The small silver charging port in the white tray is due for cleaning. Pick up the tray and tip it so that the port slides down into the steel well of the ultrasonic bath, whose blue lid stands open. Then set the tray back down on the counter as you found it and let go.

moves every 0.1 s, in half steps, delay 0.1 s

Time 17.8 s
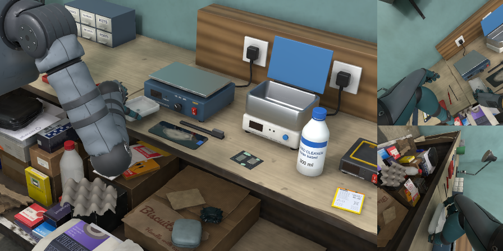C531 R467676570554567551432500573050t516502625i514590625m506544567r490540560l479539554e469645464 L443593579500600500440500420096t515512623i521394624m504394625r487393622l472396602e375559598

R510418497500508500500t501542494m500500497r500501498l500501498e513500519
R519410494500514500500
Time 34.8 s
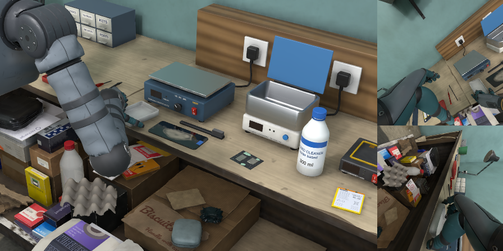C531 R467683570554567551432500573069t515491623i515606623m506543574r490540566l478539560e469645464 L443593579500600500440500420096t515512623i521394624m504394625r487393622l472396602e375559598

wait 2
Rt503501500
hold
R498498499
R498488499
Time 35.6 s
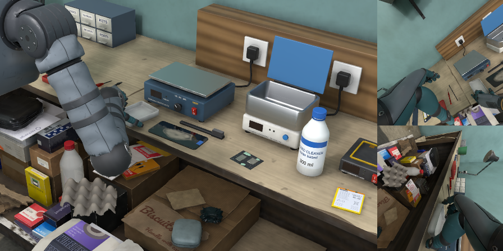C531 R467681570554567551432500573068t518492623i515606623m506543574r490540566l478539560e469645464 L443593579500600500440500420096t515512623i521394624m504394625r487393622l472396602e375559598

R501438498t497496500e511496506
R498424499e514496513
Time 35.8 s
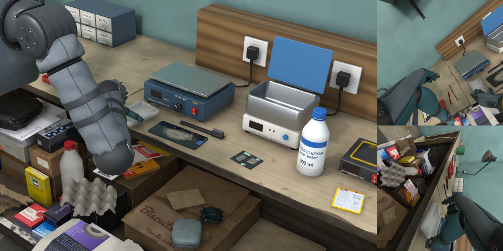C531 R467675570554567551432500573069t517491623i515606623m506543574r490540566l478539560e470644464 L443593579500600500440500420096t515512623i521394624m504394625r487393622l472396602e375559598

R498418499
R498426499
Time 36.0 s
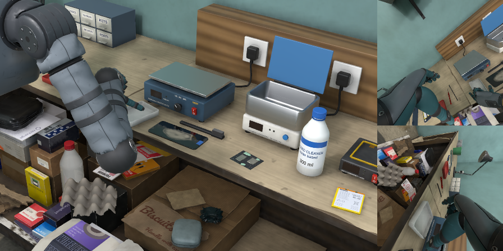C531 R467666570554567551432500573072t515488623i515606623m506543574r490540566l478539560e472644465 L443593578500600500440500420096t515512623i521394624m504394625r487393622l472396602e375559598

R498438499
R498454499
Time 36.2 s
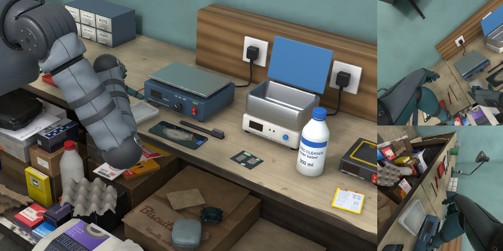C531 R467659570554567551432500573072t515488623i515606623m506543574r490540566l478539560e474643468 L443593579500600500440500420096t515512623i521394624m504394625r487393622l472396602e375559598

R499468497
R499482497
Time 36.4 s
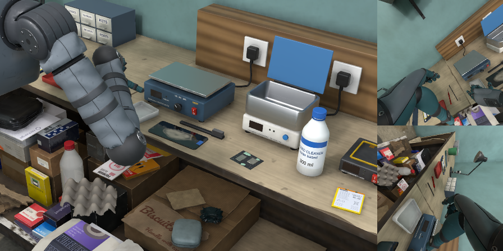C531 R467654570554567551432500573072t515488623i515606623m506543574r490540566l478539560e476642470 L443593579500600500440500420096t515512623i521394624m504394625r487393622l472396602e375559598

hold
hold
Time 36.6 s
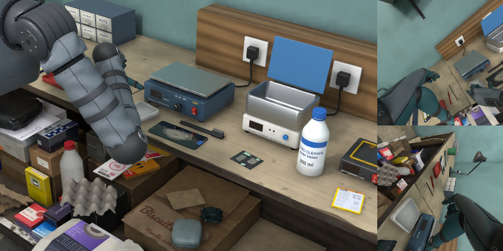C531 R467653570554567551432500573072t515488623i515606623m506543574r490540566l478539560e477642471 L443593579500600500440500420096t515512623i521394624m504394625r487393622l472396602e375559598

hold
hold
R498500499
R500500500
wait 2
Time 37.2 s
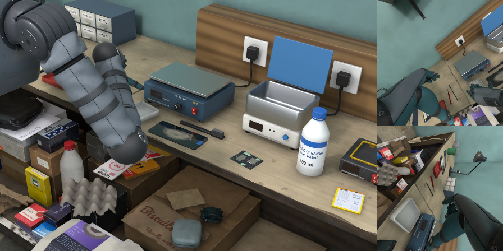C531 R467653570554567551432500573072t515488623i515606623m506543574r490540566l478539560e477642471 L443593578500600500440500420096t515512623i521394624m504394625r487393622l472396602e375559598

hold
hold
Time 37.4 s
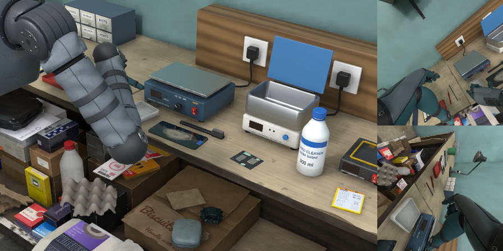C531 R467653570554567551432500573072t515488623i515606623m506543574r490540566l478539560e477642471 L443593579500600500440500420096t515512623i521394624m504394625r487393622l472396602e375559598

hold
hold
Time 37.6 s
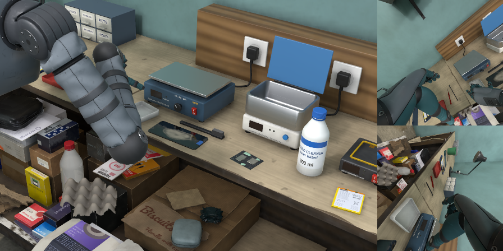C531 R467653570554567551432500573072t515488623i515606623m506543574r490540566l478539560e477642471 L443593579500600500440500420096t515512623i521394624m504394625r487393622l472396602e375559598

hold
hold
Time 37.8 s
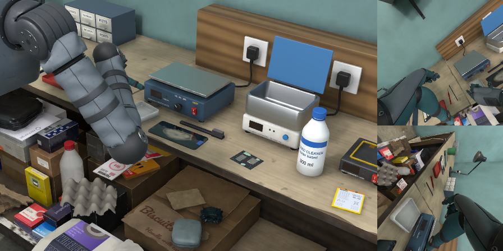C531 R467653570554567551432500573072t515488623i515606623m506543574r490540566l478539560e477642471 L443593579500600500440500420096t515512623i521394624m504394625r487393622l472396602e375559598

hold
hold
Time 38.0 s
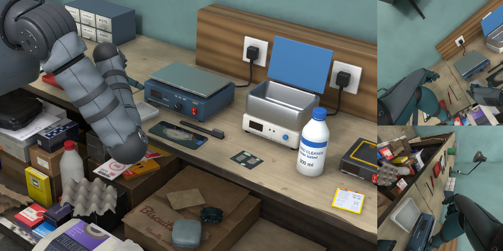C531 R467653570554567551432500573072t515488623i515606623m506543574r490540566l478539560e477642471 L443593579500600500440500420096t515512623i521394624m504394625r487393622l472396602e375559598

done
